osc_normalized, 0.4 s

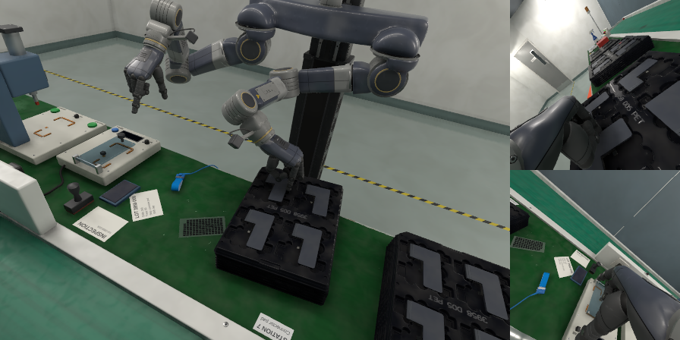R 429 -348 207, 1 0 -100, 100 0 1, 72, tips 15 -12 123, 15 106 124, 6 44 74, -10 40 66, -22 39 59. L 409 74 80, -2 21 -98, 10 -97 -21, 0, tips 21 -44 80, 17 -49 125, 6 -43 75, -10 -40 67, -23 -38 60. Camera 992 221 563, -74 -31 -60, -44 89 9

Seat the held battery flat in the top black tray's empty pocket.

[0.000, 0.000, 0.000, 0.000, 0.000, 0.000, -0.49, 0.000, 0.000, 0.000, 0.000, 0.000, 0.000, 0.000, 0.000, 0.000, 0.000, 0.000, 0.000, 0.000, 0.000, 0.000, 0.001, -0.008, 0.000, 0.000, 0.000, 0.000, 1.00, 0.000, 0.000, 0.000, 0.000, 0.000, 0.000, 0.000, 0.000, 0.000, 0.000, 0.000, 0.000, 0.000, 0.000, 0.000]
